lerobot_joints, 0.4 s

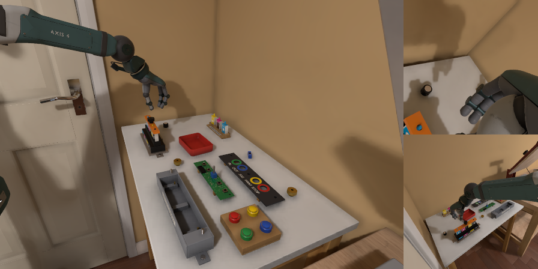R joints -34 26 79 38 0, 590 377 998, 0 0 -100, 83 56 0, 24, tips 15 27 124, 23 66 125, 6 66 125. Torso joints 492. Base. Camera 616 -451 1263, 16 89 -43, 98 -18 0
{"j1.pos": -34.2, "j2.pos": 26.5, "j3.pos": 78.6, "j4.pos": 38.0, "j5.pos": -0.2, "grip.pos": 25, "thumb_x.pos": 15.1, "thumb_y.pos": 27.1, "thumb_z.pos": 124.3, "index_x.pos": 23.4, "index_y.pos": 66.2, "index_z.pos": 125.0, "middle_x.pos": 6.0, "middle_y.pos": 66.1, "middle_z.pos": 125.0, "t1.pos": 491.8, "forward.pos": 0.0, "left.pos": 0.0, "turn_left.pos": 0.0}

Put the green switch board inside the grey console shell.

{"j1.pos": -34.1, "j2.pos": 26.7, "j3.pos": 78.3, "j4.pos": 38.0, "j5.pos": -0.3, "grip.pos": 25, "thumb_x.pos": 14.8, "thumb_y.pos": 26.9, "thumb_z.pos": 123.8, "index_x.pos": 23.4, "index_y.pos": 66.2, "index_z.pos": 125.0, "middle_x.pos": 6.0, "middle_y.pos": 66.3, "middle_z.pos": 125.1, "t1.pos": 491.8, "forward.pos": -72.1, "left.pos": 5.5, "turn_left.pos": -9.2}
